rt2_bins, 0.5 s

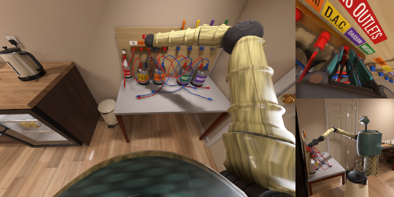R 1061 -200 355, 79 -36 -49, -10 -87 48, 19. Base. Camera 130 -10 687, 69 -8 -72, -12 -99 0

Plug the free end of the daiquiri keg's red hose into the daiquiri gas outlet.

0 136 127 127 128 128 128 255 128 128 128
